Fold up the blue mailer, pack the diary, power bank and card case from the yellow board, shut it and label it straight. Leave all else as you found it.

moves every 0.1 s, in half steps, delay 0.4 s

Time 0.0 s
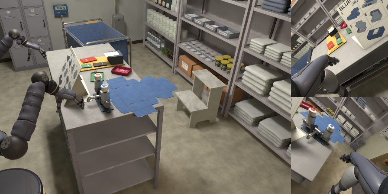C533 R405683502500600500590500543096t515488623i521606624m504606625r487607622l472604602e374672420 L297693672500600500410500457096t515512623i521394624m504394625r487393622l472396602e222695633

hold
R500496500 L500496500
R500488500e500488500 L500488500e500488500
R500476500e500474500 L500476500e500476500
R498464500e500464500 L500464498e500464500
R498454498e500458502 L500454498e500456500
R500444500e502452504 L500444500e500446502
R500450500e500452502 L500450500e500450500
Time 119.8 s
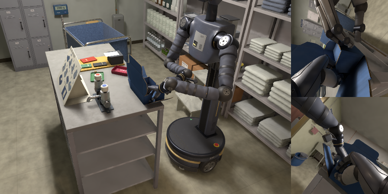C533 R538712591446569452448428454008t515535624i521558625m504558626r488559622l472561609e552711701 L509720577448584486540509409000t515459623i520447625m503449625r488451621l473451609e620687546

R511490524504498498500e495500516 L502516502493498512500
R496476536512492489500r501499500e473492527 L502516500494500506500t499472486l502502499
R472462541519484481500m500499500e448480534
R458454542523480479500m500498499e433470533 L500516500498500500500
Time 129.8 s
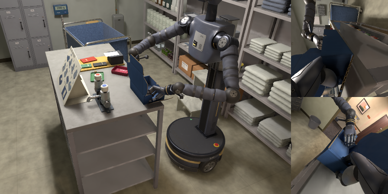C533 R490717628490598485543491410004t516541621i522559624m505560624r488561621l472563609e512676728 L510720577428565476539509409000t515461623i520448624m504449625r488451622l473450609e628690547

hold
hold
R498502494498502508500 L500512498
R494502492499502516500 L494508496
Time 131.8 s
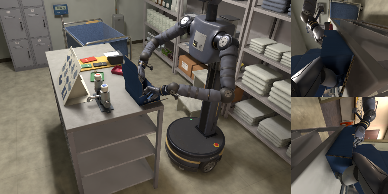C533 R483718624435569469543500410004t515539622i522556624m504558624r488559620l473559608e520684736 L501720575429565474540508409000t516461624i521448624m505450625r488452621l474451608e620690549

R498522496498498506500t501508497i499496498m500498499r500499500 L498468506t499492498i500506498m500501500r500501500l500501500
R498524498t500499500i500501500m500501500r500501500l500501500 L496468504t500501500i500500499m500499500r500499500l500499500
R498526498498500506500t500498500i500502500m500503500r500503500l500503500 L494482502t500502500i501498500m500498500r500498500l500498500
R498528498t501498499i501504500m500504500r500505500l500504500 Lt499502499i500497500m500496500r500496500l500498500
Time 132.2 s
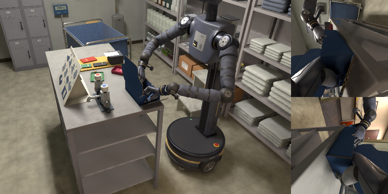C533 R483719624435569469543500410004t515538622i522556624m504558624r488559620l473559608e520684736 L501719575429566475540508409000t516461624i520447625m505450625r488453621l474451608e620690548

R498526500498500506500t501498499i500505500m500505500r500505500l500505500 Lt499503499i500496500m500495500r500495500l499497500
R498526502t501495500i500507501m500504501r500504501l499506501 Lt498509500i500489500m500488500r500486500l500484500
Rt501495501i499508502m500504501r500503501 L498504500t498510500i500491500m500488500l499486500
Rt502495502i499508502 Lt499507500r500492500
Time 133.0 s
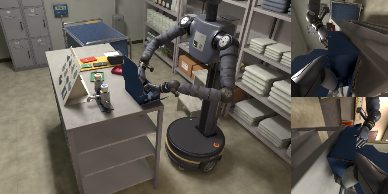C533 R483720622434568468543499410022t515528624i521565625m504565625r488565621l472567609e520685736 L501715575428564475539509409024t515474624i521436625m504435625r488437622l473434609e620689548

R494506506506500490500t500480500i501530498m500520501r500518501l499521500 L500474496507500484500
R492494504511500479500t500475500i501538495m500524500r500523501l500520498 L504458494511502473500
R494480502515500473500t500481500i501531495m500518500r500519500l501514497 L508446494515504467500
R498478498517500469500i501510498r500512499l501508497 L512436489516502465500
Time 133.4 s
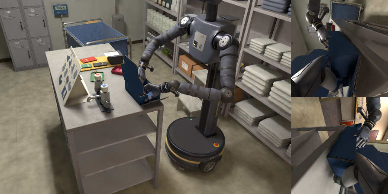C533 R483720623434569469543500410033t515523624i520572626m504570625r488571621l473573610e520685735 L502714575429566476540509409025t515474624i521435625m504434625r488434622l473432609e620689547

R502486498521500467500i500492503 L515430487516500465500
R500492496523502467500i500486504 L523420481516498463500t500498500
R498494496523502469500i500490503 L529414475516496463500
R498494498523502469500i500495501 L536422460519496467500
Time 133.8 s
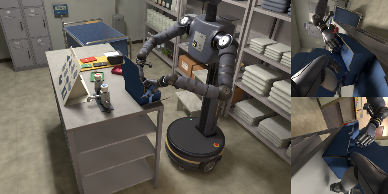C533 R483717623449583477542501409088t515499625i521610621m504594626r487595622l473593608e514678732 L503704574445582484540509409025t515474624i521435625m504434625r488434622l473432609e613681543

R500494498521502469500 L544440448521500471500
R500496496521502467500 L555464429523504475500
R498498496521502469500 L562486415525506477500
R498502496519502475500 L560500411525508481500
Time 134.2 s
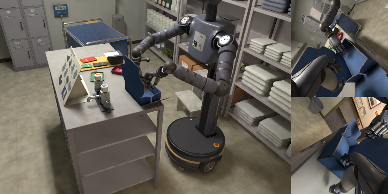C533 R483716623470595492542506410083t515498624i521597625m504595625r487596621l473597606e510674722 L510687569468595494544509411023t515472624i521435625m504434625r488434622l473432609e606671538

R498510498513502483500 L552510414523508485500
R500518500506502492500 L536534416524504495500
R500524502502500498500 L518554421526502503500
R500522502 L509558436522502507500
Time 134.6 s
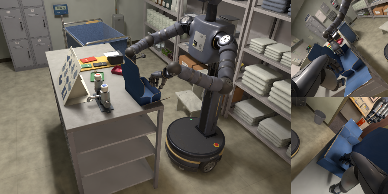C533 R484716623492599507543510410083t515498624i521596625m504595625r487596621l473597606e507670712 L523682553484598513543518411023t515472624i521435625m504434625r488434622l473432609e611666535

R500518500 L502546454514500507500
R498518502m500502501 L499526476506500504500
L498510492
Rm500503501
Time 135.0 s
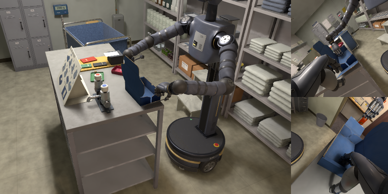C533 R484719623495600509543510410082t515498624i521596625m504595625r487596621l473597606e508671709 L529691537485594531540534415023t515472624i521435625m504434625r488434622l473432609e610668536

Rm500504501
hold
hold
Rm500505501 L498500498
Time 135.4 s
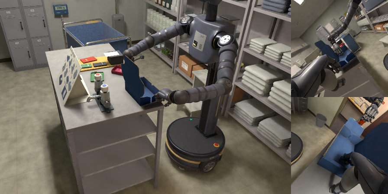C533 R484719623496600507543508410082t515498624i521596625m504594625r487596621l473597606e508672709 L529694535483593533539538416023t515472624i521435625m504434625r488434622l473432609e609668537

hold
Rm500505502
Rm500506502
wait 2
R500518502m499507501 L502518504504496502500t500510500i500490500m500491500r500491500l500490500
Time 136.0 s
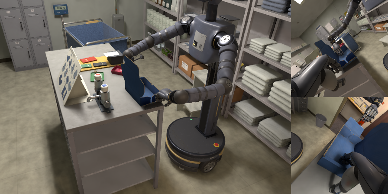C533 R484719623496600507543508410082t515498624i521596625m505594625r487596621l473597606e508672709 L529694534483593533540537416023t515472624i521435625m504434625r488434622l473432609e609668537

L506538510510492504500t500517500i500482500m500484500r500485500l500486500
Rm499507501 L511558514514488505500m500484500r500485500
Rm499508501 L509568518514488507500i500491500
L499564522510494508500r500496500l500497500
L487546525508498506500l500497500
Rm499509501 L477506533510500504500e498512508
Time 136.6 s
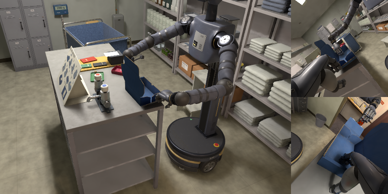C533 R484719623496600507543508410082t515498624i521596625m504594625r487596621l473597606e508672710 L530699536480591537542542419045t515483624i521422625m504423625r487423622l473421609e613673538

L472472541510500506500l500498500e500504504
Rm499510501 L468458550510500506500
L465462556510500506500
Rm498510501 L463468558510500506500
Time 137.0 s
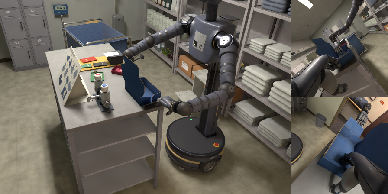C533 R484719623496600507543508410082t515498624i521596625m504594625r487596621l473597606e508672710 L530710541474587543543550425057t515489624i521417625m504417625r487417622l473416609e615679541

L463470560508500506500
L461480562506500504500
Rm498511501 L461494564506500502500
L463510560m499500500e481516515
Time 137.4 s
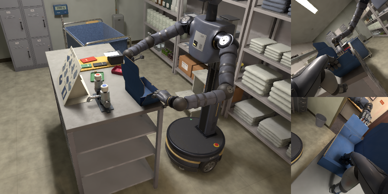C533 R484719623496600507543508410083t515498624i521596625m504595625r487596621l473597606e508672710 L523701553470582549541557429057t515489624i521417625m504417625r487417622l473414609e614681543

L464524552e483514517
L470536541
Rm499511500 L476544533i500499501
L483542521i500498501
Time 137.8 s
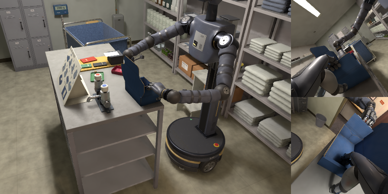C533 R484719623496600507543508410083t515498624i521596625m504595625r487596621l473597606e508672710 L515698567469579553540561432057t515489624i521417625m504417625r487417622l473414609e610685546

Rm499512500 L489534513
Lm501499501
Li500501500
L498504496
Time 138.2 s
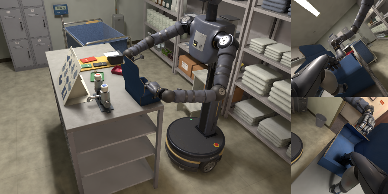C533 R484719623496600507543508410083t515498624i521596625m504595626r487596621l473597606e508672710 L510705576469579553539562432057t515489624i521417625m504418625r487417622l473414609e607688550

Rm499512500 L498504498500500500500
L496504498498500500500t500495500i500503499r500504500l500505500
L492508500492502494500i500504500r500505500l500506500
L486510503484504491500t500495501i500501500r500505500l500506500
